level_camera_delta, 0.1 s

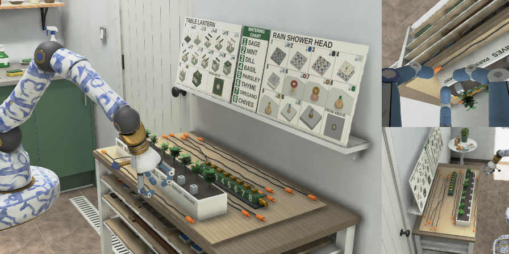R -103 646 1382, 30 92 23, 48 -36 80, 32, tips 0 -28 134, 19 11 132, -19 11 132. Base. Camera 1623, 0 31 95, 100 0 0

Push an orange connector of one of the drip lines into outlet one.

R529524493505515497498t500506499i501500500m499500500
